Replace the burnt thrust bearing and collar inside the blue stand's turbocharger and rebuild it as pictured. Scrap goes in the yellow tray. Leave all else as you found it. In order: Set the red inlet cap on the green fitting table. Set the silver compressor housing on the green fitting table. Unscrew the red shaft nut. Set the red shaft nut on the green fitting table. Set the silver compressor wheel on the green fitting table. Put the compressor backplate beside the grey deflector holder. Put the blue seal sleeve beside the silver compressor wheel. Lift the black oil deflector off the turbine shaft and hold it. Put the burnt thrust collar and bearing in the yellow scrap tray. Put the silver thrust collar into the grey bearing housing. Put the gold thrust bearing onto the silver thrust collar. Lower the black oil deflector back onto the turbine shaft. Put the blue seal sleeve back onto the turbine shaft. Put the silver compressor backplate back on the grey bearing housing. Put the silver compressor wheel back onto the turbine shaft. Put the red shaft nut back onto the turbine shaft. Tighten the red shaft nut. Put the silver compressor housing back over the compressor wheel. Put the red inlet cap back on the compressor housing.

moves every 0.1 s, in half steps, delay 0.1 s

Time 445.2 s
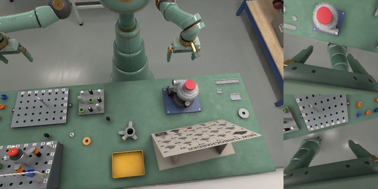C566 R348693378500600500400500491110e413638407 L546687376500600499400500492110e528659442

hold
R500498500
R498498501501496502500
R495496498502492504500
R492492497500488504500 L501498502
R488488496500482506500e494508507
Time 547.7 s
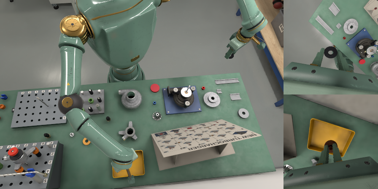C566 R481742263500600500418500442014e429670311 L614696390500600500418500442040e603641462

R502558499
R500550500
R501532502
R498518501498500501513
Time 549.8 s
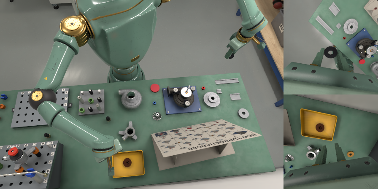C566 R462724272500600500409500458027e401660314 L614696390500600500418500442040e603641462

R428492534500538500500
R417494539502538499500
R407496543503538501500
R404500544503540501500
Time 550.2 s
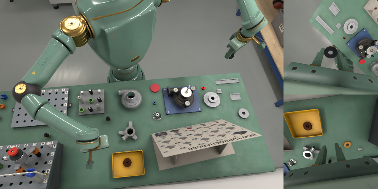C566 R449723278500600499402500481027e389658319 L614696390500600500418500442040e603641462

R405504543502540499500
R415506540500538500500
R424508536501538502500
R435510531503538501500
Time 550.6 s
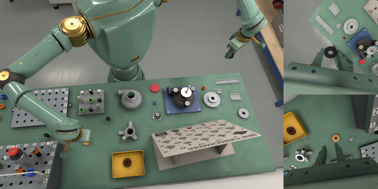C566 R429723287500600499400500510027e373655331 L614696390500600500418500442040e603641462

R446512527502538499500 L500500500
R449514523500534500500
R447522524500524500500
R442534526500512500500
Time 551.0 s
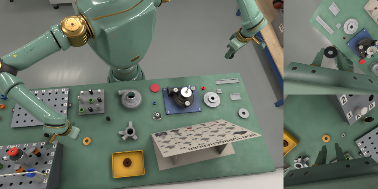C566 R417726293500600500407500536027e365653340 L614696390500600500419500442040e603641462

R439556530
R442574528e482504525
R462572518e498508505
R482558508500500500500e505508491
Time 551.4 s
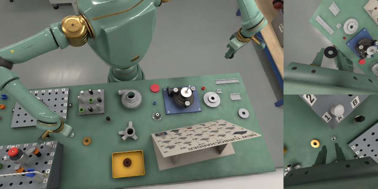C566 R405737299500600500409500541027e360652347 L614696390500600500418500442040e603641462

R493534503
hold
hold
hold
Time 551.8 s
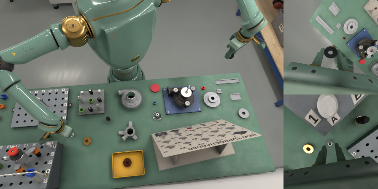C566 R402746300500600500409500541027e361653346 L614696390500600500418500442040e603641462

R506520504
R511538506
R509540505
R505530502500500500490
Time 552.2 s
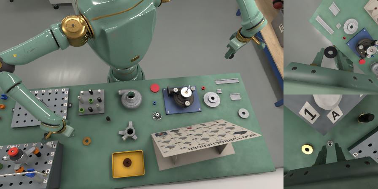C566 R403750300500600500409500541027e362654344 L614696390500600500419500442040e603641462

R500522500
R500514500
R498510501
R498508501
